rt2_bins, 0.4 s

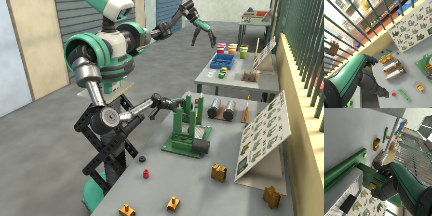R 430 79 88, 92 2 -39, -8 99 -12, 42, tips 15 18 124, 21 75 125, 4 75 125, -12 76 121, -28 78 109. L 427 296 420, -1 -1 -100, -100 -6 1, 96, tips 15 9 124, 21 -102 125, 4 -103 125, -12 -103 122, -28 -102 104. Base. Camera 708 -1060 706, -32 84 -44, 93 36 -1

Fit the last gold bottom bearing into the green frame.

0 88 127 147 128 130 127 143 128 128 128 128 128 128 128 128 129 128 128 128 128 128 128 156 100 81 128 129 83 101 128 116 128 128 140 128 128 140 128 128 140 128 129 136 131 128 128 128
